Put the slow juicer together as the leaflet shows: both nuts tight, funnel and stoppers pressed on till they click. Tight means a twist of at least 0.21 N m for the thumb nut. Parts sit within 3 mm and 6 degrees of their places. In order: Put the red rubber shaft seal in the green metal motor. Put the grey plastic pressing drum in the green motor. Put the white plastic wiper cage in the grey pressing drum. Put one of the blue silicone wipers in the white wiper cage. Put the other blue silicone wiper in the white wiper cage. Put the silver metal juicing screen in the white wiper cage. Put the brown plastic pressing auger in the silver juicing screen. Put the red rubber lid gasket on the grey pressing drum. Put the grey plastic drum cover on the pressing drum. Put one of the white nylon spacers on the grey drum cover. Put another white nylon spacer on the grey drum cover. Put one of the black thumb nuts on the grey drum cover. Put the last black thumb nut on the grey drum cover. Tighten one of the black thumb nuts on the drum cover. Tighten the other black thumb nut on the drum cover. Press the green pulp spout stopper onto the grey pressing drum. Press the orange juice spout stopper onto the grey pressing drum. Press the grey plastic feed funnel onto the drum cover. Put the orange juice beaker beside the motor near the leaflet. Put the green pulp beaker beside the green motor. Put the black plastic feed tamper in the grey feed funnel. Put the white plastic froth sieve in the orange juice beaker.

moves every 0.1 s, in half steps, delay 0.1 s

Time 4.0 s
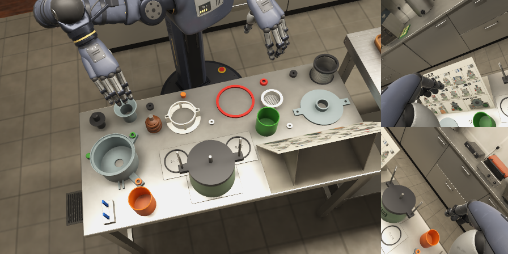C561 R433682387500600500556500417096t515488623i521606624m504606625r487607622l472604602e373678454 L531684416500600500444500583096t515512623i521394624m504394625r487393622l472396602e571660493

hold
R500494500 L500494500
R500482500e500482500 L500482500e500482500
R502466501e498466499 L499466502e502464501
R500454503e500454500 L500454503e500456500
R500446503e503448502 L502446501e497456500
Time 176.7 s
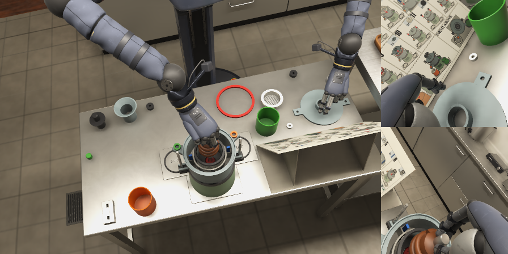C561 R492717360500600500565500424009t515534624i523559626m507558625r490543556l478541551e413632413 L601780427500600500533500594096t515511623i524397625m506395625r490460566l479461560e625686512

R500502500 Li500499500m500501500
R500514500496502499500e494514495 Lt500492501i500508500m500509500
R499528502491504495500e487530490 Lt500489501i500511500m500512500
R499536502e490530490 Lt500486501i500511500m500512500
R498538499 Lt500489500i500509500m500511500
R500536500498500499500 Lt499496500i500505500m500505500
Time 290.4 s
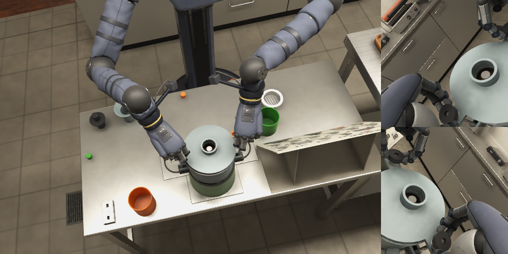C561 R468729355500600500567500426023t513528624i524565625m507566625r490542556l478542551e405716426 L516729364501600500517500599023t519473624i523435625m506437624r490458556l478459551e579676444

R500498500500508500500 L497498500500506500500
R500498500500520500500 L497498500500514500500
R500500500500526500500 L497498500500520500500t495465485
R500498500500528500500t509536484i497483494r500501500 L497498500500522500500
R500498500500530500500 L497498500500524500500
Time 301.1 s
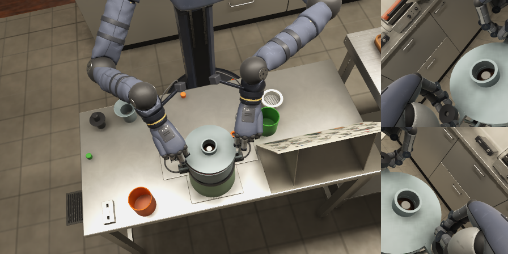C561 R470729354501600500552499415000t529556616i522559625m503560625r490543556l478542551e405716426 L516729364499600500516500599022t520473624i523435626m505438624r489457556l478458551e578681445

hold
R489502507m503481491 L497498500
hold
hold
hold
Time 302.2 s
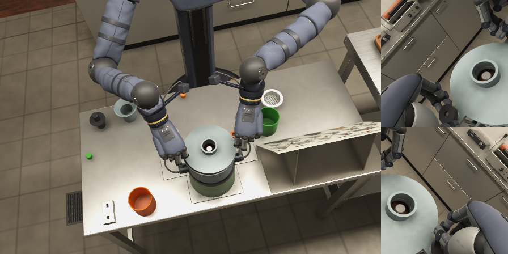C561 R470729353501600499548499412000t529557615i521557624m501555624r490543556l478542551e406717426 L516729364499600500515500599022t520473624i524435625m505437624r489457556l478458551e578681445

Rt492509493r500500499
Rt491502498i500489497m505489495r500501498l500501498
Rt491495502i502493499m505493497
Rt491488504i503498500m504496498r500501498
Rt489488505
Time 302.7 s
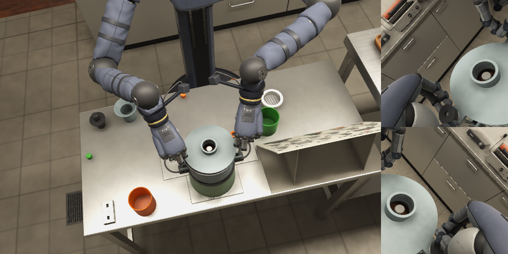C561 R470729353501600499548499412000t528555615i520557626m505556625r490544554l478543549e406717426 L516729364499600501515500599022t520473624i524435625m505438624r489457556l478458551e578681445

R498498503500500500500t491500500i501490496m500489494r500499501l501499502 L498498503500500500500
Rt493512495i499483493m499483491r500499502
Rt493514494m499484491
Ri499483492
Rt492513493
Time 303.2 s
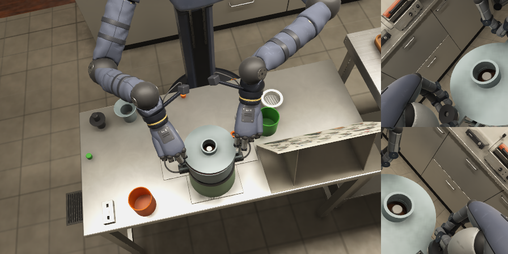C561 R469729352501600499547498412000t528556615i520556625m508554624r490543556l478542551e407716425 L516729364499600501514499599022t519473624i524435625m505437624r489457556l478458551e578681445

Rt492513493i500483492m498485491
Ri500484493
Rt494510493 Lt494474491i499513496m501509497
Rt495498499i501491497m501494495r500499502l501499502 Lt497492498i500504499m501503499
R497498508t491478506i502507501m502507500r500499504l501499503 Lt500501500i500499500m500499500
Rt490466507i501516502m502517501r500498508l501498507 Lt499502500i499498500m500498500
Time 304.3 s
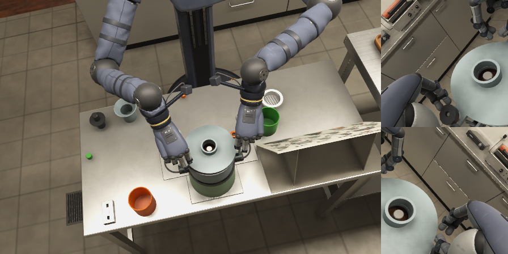C561 R472729352502600499548498412012t523546615i522573627m506572625r490541563l478540557e408717425 L517729364499600501515499599033t519479624i524430626m505432625r489457557l478458552e578681445

R477500513t483456507l500500501 L492494507t498499500r500501504l501501503
R476502514502496501500t482454506r500499501 L491494505498496499500r500500503l500500502
R471504518502478504500t482452505i501499499l500499501 L489494507498476499500r500500502l500500502
R466508524502458504500t481449504 L489494507500454497500
R463508525502436504500t481447503 L488494506500444497500r500500502
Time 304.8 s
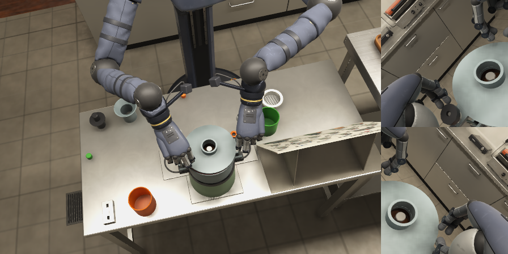C561 R473728352502600499554497416013t520544618i523572626m507572625r490540566l478540559e407716425 L517730363499600501507500600035t515478624i523429626m506429626r490459563l478460558e577681444

R460508522504426505500 L488494506498448499500r500500501l501501501
R457508517501436506500t484443503 L488494506498470499500t500499500r500501501
R455506513499454504500t487443504 L486494505
R454506510502478504500t488442504 Lr500501501
R455506506502494504500t490442505 L485496503500500497500
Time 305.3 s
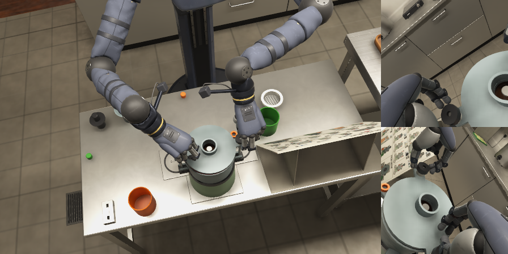C561 R473728355501600499591498458008t513549617i524571626m507572625r490540566l478539559e405712422 L517729364498600500473500596035t515478625i523429626m506429626r490459565l479461560e571681442

Rt493441505
Rt495441505
Rt497439504
Rt499439505
R455508506t500440505 L484494505
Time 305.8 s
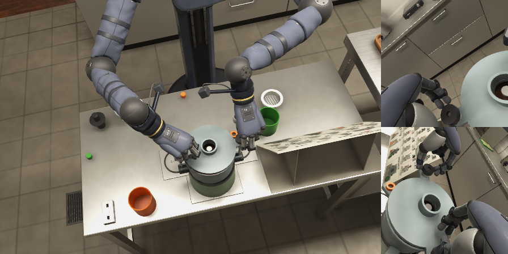C561 R473728355501600499592498462008t514549618i524571626m507572625r490540566l478539559e406711422 L517729364499600500473500596035t515478625i523429626m506429626r490460566l479461560e570681442

Rt501440505 L481492505
Rt502439504 L478492506
Rt503439505 L479494507
Rt503440505 L481494508
Rt503440505
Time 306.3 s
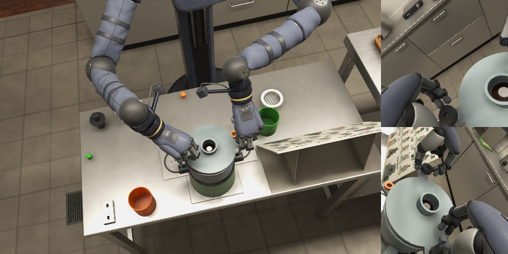C561 R473728354502600499592498462007t517549618i524571626m507572625r490540566l478539559e406711422 L516729364499600500473500596034t515478625i523429626m506429626r490460566l479461560e570681442

Rt504439504
Rt505439504
Rt501460509i500496500m500498501 Lt500496500i500504500m501504500
Rt498477508i500494500m500496501 Lt500494500i500505500m501505500
Rt497481507i500494500m500496500 Li500506500m500506500
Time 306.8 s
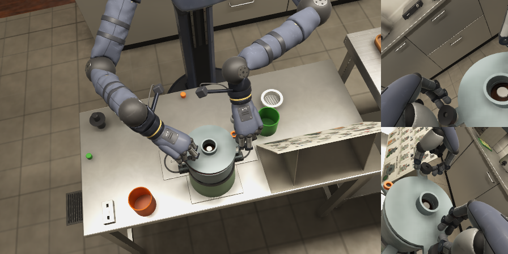C561 R472728354501600499592498461004t518552618i524570626m507571625r490540566l478539559e405711422 L515729364499600500473500596031t515476625i523431626m506431626r490460566l479461560e570681442

Rt497482508i500494500m500494500 Lt501500500i500506500m500501500
R474502508t497480510i500494500m500494500 Lt501499500i500501500m500502499
R478500506t497479511i499493500 L492496504t502486496i499506498m500509496r500500499l500500499
Rt497480510i499491499m500494500 Lt503471490i498512496m499515494r500500497l500500497
Rt497482509i499489498m500494499 Lt504462483i498518493m499520491l501500497
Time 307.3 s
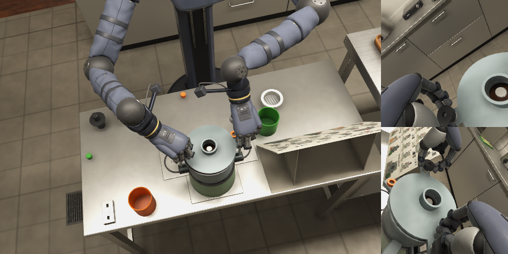C561 R470729355500600500592500461000t518561615i525566627m507564626r490540566l478539559e404711423 L515729364499600500473500596025t515473624i523435625m506432626r490460565l479461559e569681442

Rt497482509i499488498m500493499 Lt502470488i498514495m500517493r500500497
Ri499488498m500493499 Lt501474491i498512496m500516494r500500497l501499497
Ri498487498m500493499 Lt501470488i498514495m500518492
Rt498484507i497489497m499495498 Lt502467486i498516495m499520492r500500497
Rt499497502i495483494m499489494r500501498l501501498 Lt502465484i498516494m500520491r500499497l500500498
Rt501508494i494477490m499483490r500500497 Ll500500498
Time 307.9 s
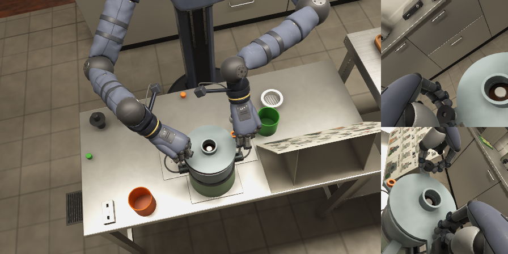C561 R470729355500600500592499461000t518561617i527562628m507561627r490540566l478539559e405711422 L515729364499600500473500596022t516471624i524436625m505432625r490460560l479460554e569681442

Rt502513491i493475489m499480489l501500497 Li497516494r500499497l500500498
R479502504500512500500r500500497l500500498 L495494504500512497500
R481502505500524500500i492485493r500500497l500500498 L495494504500526497500e519492505
R481500505500530503500i492487494r500500497l500500498 L495494504498530499500t500465484r500499499l500499499
R482500504500530503500r500500497l501501498 L495494504500530500500
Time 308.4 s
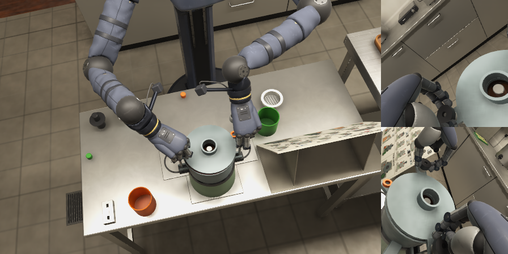C561 R470729355501600500588499453000t519564614i528551624m508561626r490540562l479540556e404712424 L515729364501600500482500598022t518471624i524436625m506433625r490459557l479460552e571681442

R480502502502530501500i495485493l501501498 L493494502500530500500
R480502502502530501500t501509494r500501497l500501498 L493494502500530500500t496466485r500498499l500499499
R480502502500530503500l500500498 L492494504500530500500
R479502504500530503500i493488494l500500498 L493494502500528500500
R478502503500522503500t499503498i495492496m497482491r500501497l500501498 L495494504498518499500t494466485m499519492
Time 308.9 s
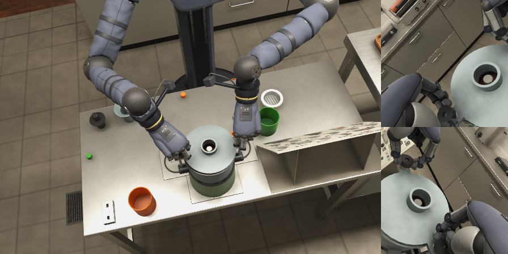C561 R470729356501600500573499432000t519565614i526550623m508562626r490541558l479541553e403714425 L515729365500600500509500600021t520471624i523436625m506433625r490457556l478458551e576681444

Rt498496503i497495497m497485494l500501498 L495494504498508499500
Rt498488507i500498498m499488495l500501498
Rt497481510i501503499m500491497r499501498l500501498 Lt492467485
Rt497479510i501503500m500492497r499502500l500501500 L497496500500500500500
Rt498490505i499497498m499486494r499501503l500499503
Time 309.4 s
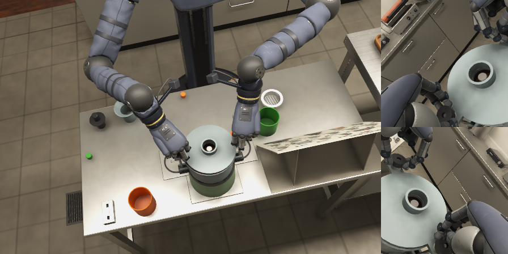C561 R470729356501600500567499426000t517565615i525553623m506565627r490542555l478542550e403715426 L515729365501600500517500599020t520470624i523437625m504433625r490457556l478458550e577681444

R496500502500500500500t499502498i496489496m499479491
R496500502t501509492i495485494m499475488r500500502l501499502 Lt491467484
Rr500500499l501500500
Rl500501499
Rt502504497i495493497 Lt491466484i499513495m502519491
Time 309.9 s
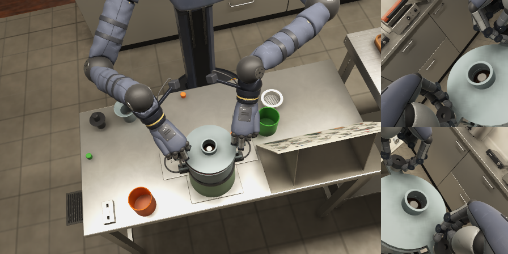C561 R471729356502600499567498426000t516569612i525547621m503561627r490543557l478541552e403715426 L514729365500600500517500599020t518470624i523438624m504433625r490457556l478458550e577681444

Rr500501499
Rt502502499
Rt502500501i498494497m503481490 Lt496479493i498507498m499512496
Rt501485508i501503500m503489494r500498502l501500501 Lt498496499i499501500m499503499
Rt498463513i502516502m501504498r500499504l501498505 Lt500501500i499498500m499499500
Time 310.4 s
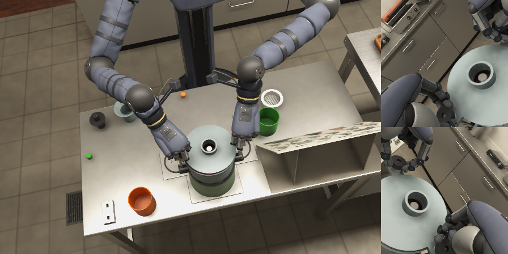C561 R471729355502600499568498426000t516570611i524547622m505560626r490543556l478542551e404715426 L514729365500600500517500599020t518471624i524439624m507433625r490457556l478458550e577681444

Rt494456514i502522502m498511499r500498506 Lt499502500i500497500m500497500
Ri502523502m500510498 Lt499503500i500496500m499496500
Rt497462510i502516501m500507500r500500502 Lt498506499i500494500m500495499r500501501l500501501
Rt496462507i499506500m500502500r500500502l500500502 L497500500t498505500i500494501m500496500r500501502l501503503
Rt497462506i498501501r500500502 Lt498503500m501499500r500502506l500501504
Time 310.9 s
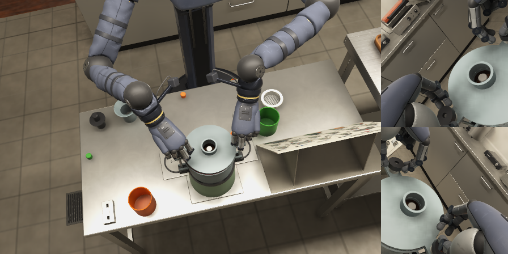C561 R470726356502600498567497426010t516546620i527571624m506572625r490541562l478540556e403714425 L514728365500600499517501599029t518475624i524434625m505428625r490457556l478458551e577681444

Rt498462504 Lt498500500m501502500r500501504l501501503
Rt499463503r500500502l500500501 Lr500502506l501500506
Rt499465501 L497502498500490500500r500501505
Rt500496500i499499500 L497500498500468500500
Rt500515500r500499501l501499501 L499500502500450500500l500500502
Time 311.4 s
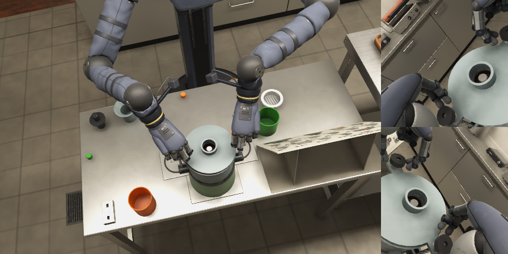C561 R469729356501600500567499426053t514504625i525572625m506572625r490541565l478540558e403715426 L514728365500600500514500599034t516478624i524429626m506429625r490460564l479461558e577681444

Rt501519500 L500498503500444500500r500500501
Rt501513500i499500501 L502500501500452500500
L500500500501476498500
Rt500503500 L500500500501494498500
hold
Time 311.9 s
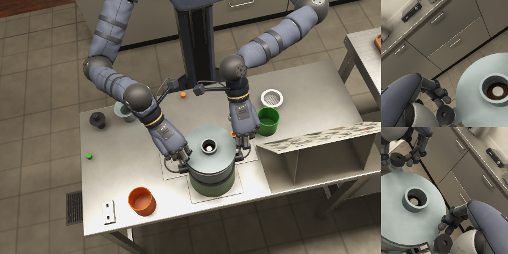C561 R469729356501600499567499426036t515521625i524572626m506572625r490540566l479539559e403715426 L514728365500600500474500597034t516478624i524429626m507428625r490460566l479461560e570682442

hold
hold
Lm500502500
L502500501
L506502499
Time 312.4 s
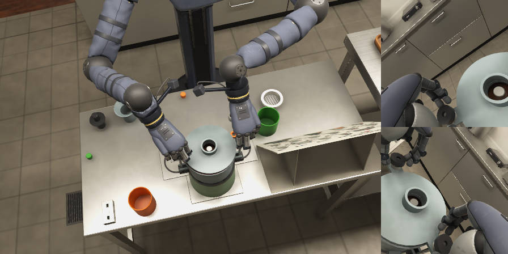C561 R469729356501600499567499426034t515522625i523572626m506572625r490540566l479539559e403715426 L514728365501600500474500597034t516478624i524429626m507428625r490460566l479461560e570681442

L508504499
L508502499
L504500501m499500500
Lm500499500
hold
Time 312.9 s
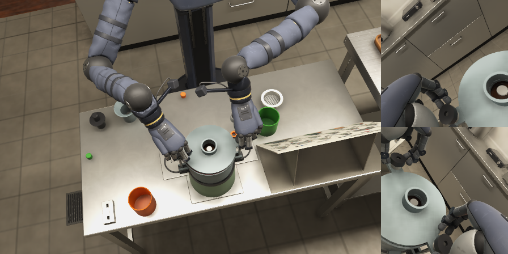C561 R469729356501600499567499426034t515522625i523572626m506572625r490540566l479539559e403715426 L516729364501600500474500597034t516478624i524429626m506429625r490460566l479461560e571682442

hold
Lt499496501i500506500m500505500
hold
Lt500496500i500506500m500505500
Lt500494500i500501500m500501500
Lt501487497i499507498m500506498r500500499l500500499
Lt503473491i498514496m499512495r500500497l500500497
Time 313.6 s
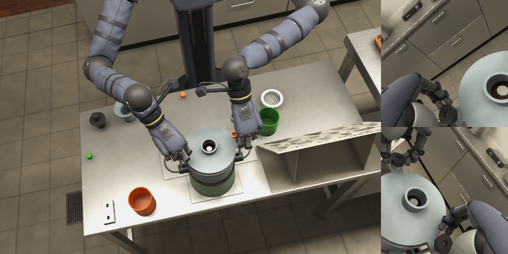C561 R469729356501600500567499426034t515522625i523572626m506572625r490540566l479539559e403715426 L516729364501600500474500597027t515474625i524433626m506433626r490460566l479461560e571682442

Lt503470488i497517494m499515493
Lt503474490i498515495m499513494r500500497l501500497
L501500498500504500500t503474491i498516495m500514495r500500497l501499498
L501500498500516500500l501499498e514496505
L501500498499526502500t503473490r500500497l500500498
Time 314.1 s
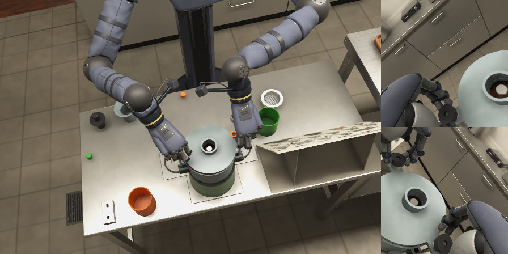C561 R469729356501600499567499426034t515522625i523572626m506572625r490540566l479539559e403715426 L516729364501600500477500597023t515472624i525435625m506434625r491460561l479460556e571682442

L501500498499530502500t503470489i497515495m500513495l500500498
L500500500500530500500t502467487i497517494m500514494r499500497l500500498
L498500499500528500500t500463484i496519493m500515493l500499498
L497500500500528500500t499462483i497520493m499515493r500499498l500499498
L497500500500530500500t497462483
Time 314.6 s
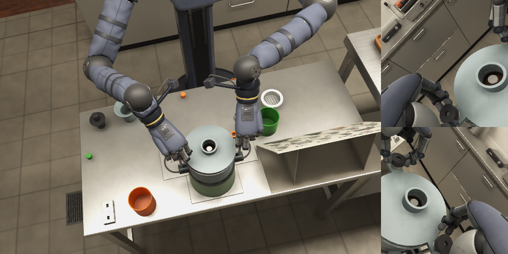C561 R469729356501600499567499426034t515522625i523572626m506572625r490540566l479539559e403714426 L516729364500600500503500600022t521473624i523434625m506437625r490460558l479459552e576682444

L497500500499526502500i497521492l500499499
Lt495463484r499499499e509494502
L497500500500504500500t493463484
hold
Lt492463483r500498499
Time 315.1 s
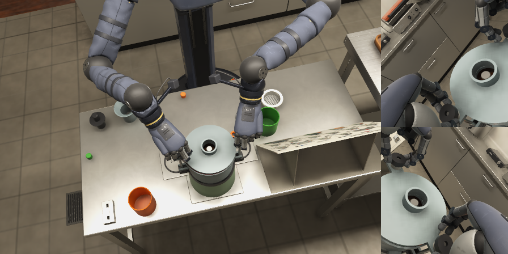C561 R469729356501600500567499426034t515522625i523572626m506572625r490540566l479539559e403715426 L516729364500600500517500599021t522472624i522434626m504437624r490458556l478458551e578681445

hold
Lt490463483i499522492
Lt495479493i500513496m501508497r499500500
Lt500498500i499501500m500501500r500501500
Lt500501500i499498500m500499500
Lt500502500i499497500m500497500
Lt499503500i499497500m500496500
Lt497505500i500495500m500494500r500501502l500501501
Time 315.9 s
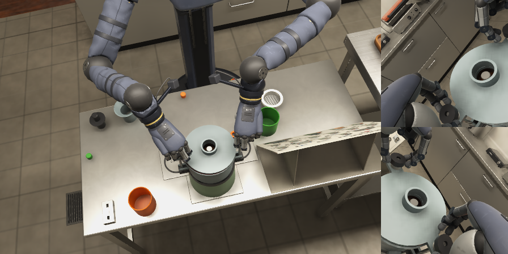C561 R469729356501600499567499426034t515522625i523572626m506572625r490540566l479539559e403714426 L516729364500600500517500599027t523474625i523431626m504435625r490458556l478458551e578681445

L500500500t495504500i501498500m501494500r500501504l501502503
Lt494502500m502496501r500503505l501503504
Lr500501506l501501505
Lt497500500m502500500
R496500499502490501500 Lr500499503l500500502
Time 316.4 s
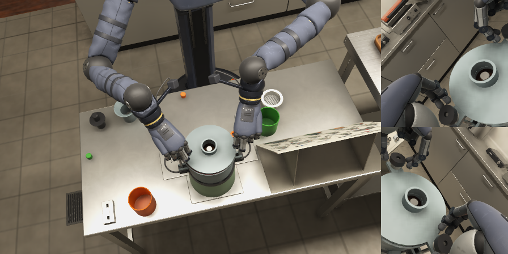C561 R469729356501600499567499426034t515522625i523572626m506572625r490540566l479539559e403714426 L516729364500600500517500598035t516478625i523428626m505429626r490460562l479461556e578681445

R485504496502468504500 Lr500500502l500500502
R482506494500450503500 Lr500500502
R486504495500444500500 Lr500500502l500500502
R492502497500456500500
R497502498500478500500i500497499
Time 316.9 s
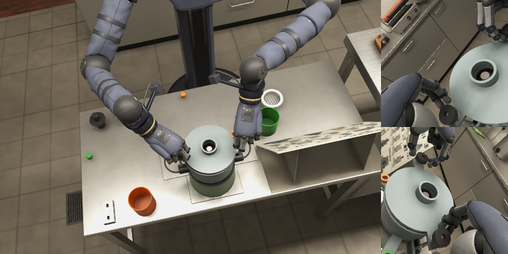C561 R466729355499600500590501457036t515522625i524574626m506572625r490540566l479539559e403711423 L516729364500600500517500599035t515478625i523428626m506429625r490460566l478461559e578681445

hold
R499500502i500496499
hold
R502500501i500495499
R509498502
R512496501
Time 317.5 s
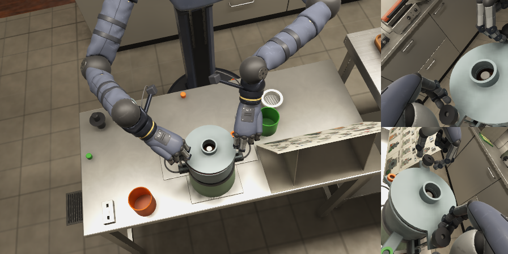C561 R467730355499600500592501460035t515522625i524572625m506572625r490540566l479539559e403710423 L516729364500600500517500598035t515478625i523428626m506429625r490460566l478461560e578681445

R509496502i499497500
Ri500501501
Ri500502501
hold
Rt500506500i500495500m500496500
hold
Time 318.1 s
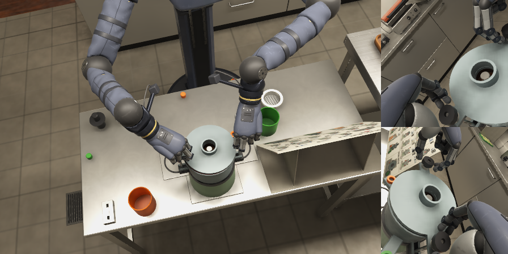C561 R468729355499600500592501460034t515522625i524570626m506572625r490540566l479539559e404710422 L516729364500600500517500598035t515478625i523428626m506429625r490460566l478461560e578681445

Rt500506500i500494500m500496500
Rt500500499i500499500m500495501
Rm500495500
R500500500t500509498i499495499m500498499
Rt502524494i498489497m500493496r500501498l500501498
Rt503531490i498486496m499490495r500500497l501500497
R500500500498504499500
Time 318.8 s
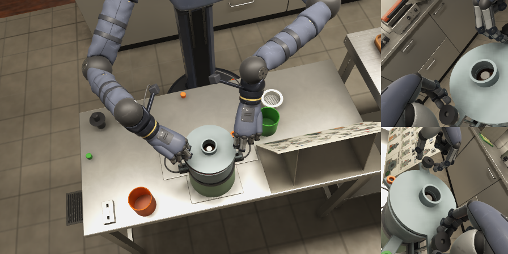C561 R468729355499600500592501460024t515527624i524565626m506566625r490541565l479539558e404710422 L516729364500600500517500598035t515478625i523428626m506429625r490460566l478461560e578681445

R501500498498516499500t502529490i498485495m500488495r500500497l501500498
R501498498500526500500t503530489i498484495m500488495r500500497l500500498
R501498498500530500500t504534487i497482494m500486494l500500498
R501500498500532500500t506535485i497482493m499485493r500500497l500500498
R500500497500532500500t508538484i496481493m499484493l500501498
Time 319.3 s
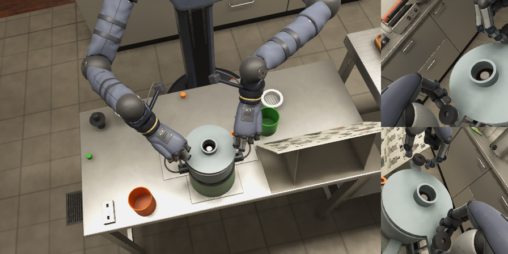C561 R468729355500600500584500445023t512527624i525564625m506566625r490540561l479539555e403712424 L516729364500600500517500598035t515478625i523428626m506429625r490460566l478461560e578681445

R500498497500526500500m499483493r500501497l500501498
Rt512538483l500501498
Rr500501498l500501498
hold
Rt515538483r499501499l500501499
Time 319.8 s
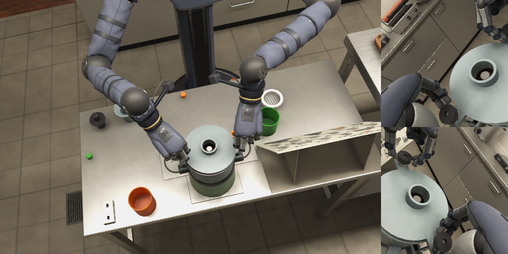C561 R468729356500600501573500432022t508528624i524563625m506566625r490541557l478541551e402713425 L516729364500600500517500598035t515478625i523428626m506429625r490460566l478461560e578681445

hold
hold
R500500500500500500500t516538483m499483492r500502499
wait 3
R500500500500500500500t517538482
hold
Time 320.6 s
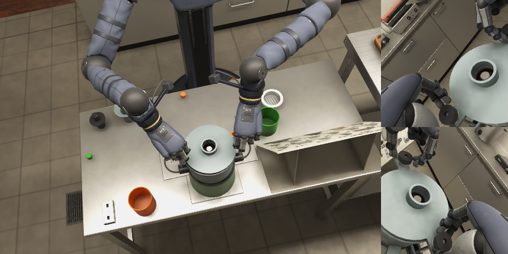C561 R468729356500600500574500433022t509528624i524563625m505566625r490543556l478542551e402713425 L516729364500600500517500598035t515478625i523428626m506429625r490460566l478461560e578681445

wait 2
Rt514530489i497485495m500487495 Li500499500m500499500
Rt505510498i499495499m500495499
Rt500499500i500501500m500501500
Rt500498500i500502500m500502500
Rt501497500i500503500m500503500
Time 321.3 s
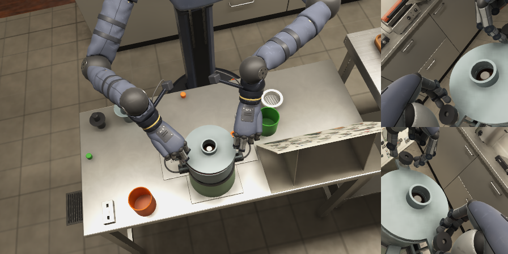C561 R468729356500600500574500433025t509526624i524565626m505568625r490543556l478542551e402713425 L516729364500600500517500598036t515478625i523428626m506428625r490460566l478461560e578681445

Rt501497500i500504500m500504500
Rt504493500i500507500m500506500r500498503l500499504
Rt504496500m501503500r500499503l500499503
Rt504498500i500503500m501500500r500498506l501498506
Rr500499503l500500503
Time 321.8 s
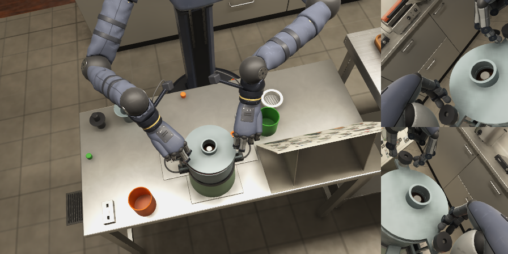C561 R468729356500600501574500433038t513520624i524573626m506574625r490542559l478541554e402713425 L516729364500600500517500598036t515478625i523428626m506428625r490460566l478461560e578681445

R500496500l500500503 L500496500
R498478499499504502500t501501500r500500502l500500502 L500480500
R497460498 L499462502
R490454500500504500500r500500502 L495454509500502500500
R478456506501506498500r500500502l501500501 L490456520502506501500
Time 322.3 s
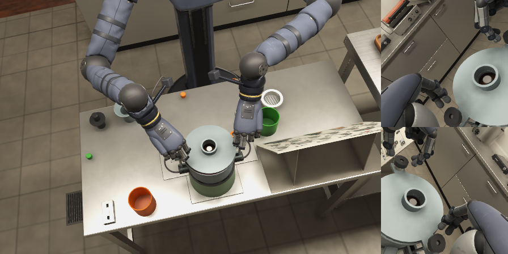C561 R468724355500600500573500431036t515521624i524573626m506572625r490541563l478540558e402711424 L516723364500600500517500598036t515478625i523428626m506428625r490460566l478461560e579679445

R455474513501508498500r500500502 L478474538502508501500
R432496518501510498500 L464496556500508503500
R417520522501514498500r500499501l500499501 L456518570500510503500e515512509
R409534523502518497500r500499501 L451534576500514503500e513520510
R408544524502522497500 L451544579502520504500e510528510
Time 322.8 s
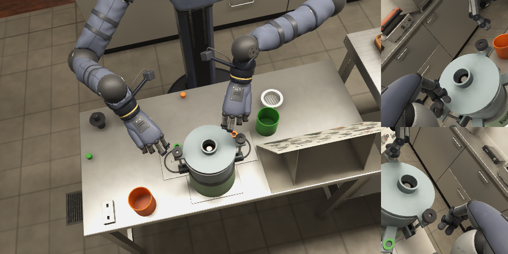C561 R451722360501600501565500424036t515521624i524573626m506572625r490540565l479539559e392709430 L507721378498600500526501597036t515478625i523428626m506428625r490460566l478461560e582678446

R410548524502524497500 L453550577502522504500e507532511
R414552522504526498500 L454552576502524504500
R414554522505530496500 L455552574504526505500
R416554523504534495500e467510575 L456554572504528505500
R417554522501534496500 L455556571504530505500
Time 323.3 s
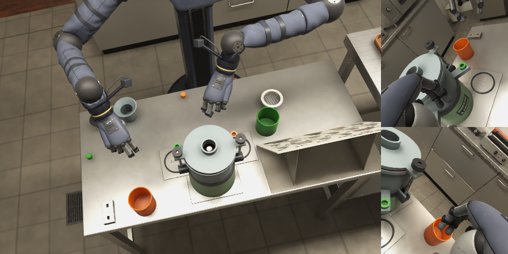C561 R427736366506600503544500410036t515521624i524573626m506572625r490540566l478539560e375709450 L494735399494600502547500588036t515478625i523428626m506428625r490460566l478461560e584688449

R419558523501534496500 L455558571504532505500
R419558523504534495500 L455558571505532506500
R419558523504534495500 L456560570506530505500e488532506
R419560523501532496500 L456560570505528504500e484530505
R419562523501530496500 L456560570504526505500
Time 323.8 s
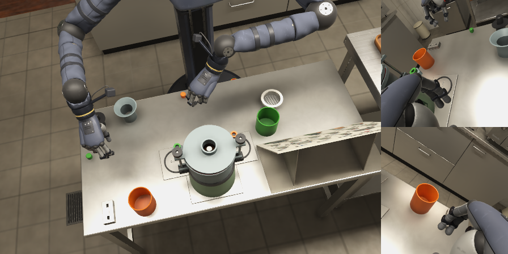C561 R405751373513599502513500401036t515521624i524573626m506572625r490540566l478539560e373715470 L482752419492599509570500571036t515478625i523428626m506428625r490460566l478461560e582698452

R419562523501526496500 L457560568504524505500
R422564523500522497500 L458562566503520502500
R423564521501520498500 L457562565503516502500
R424564519501518498500 L458564564503514502500
R430562519498514499500 L462562559502512501500e469542514
